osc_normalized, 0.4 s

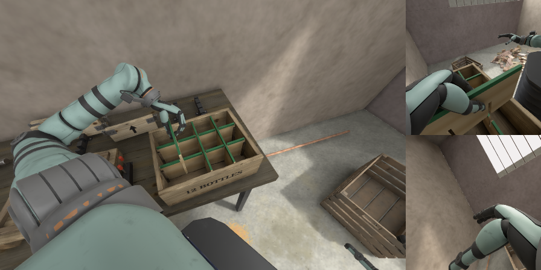R 343 -190 949, 71 70 -12, 70 -66 27, 81, tips 13 -10 103, 18 89 104, 3 90 105. L 270 333 1008, -42 -43 -80, -78 63 6, 0, tips 13 -28 106, 16 -41 100, 4 -41 97. Base. Head 40 46. Camera 113 53 1369, 44 45 -78, 64 -76 -8

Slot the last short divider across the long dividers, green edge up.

[0.000, 0.000, 0.000, 0.000, 0.000, 0.000, -1.00, 0.000, 0.000, 0.000, 0.000, 0.000, 0.000, 0.000, 0.000, 0.000, -0.017, -0.013, -0.079, -0.005, 0.009, -0.020, 1.00, 0.000, 0.000, 0.000, 0.000, 0.000, 0.000, 0.000, 0.000, 0.000, 0.000, 0.000, 0.000, 0.000, 0.000]
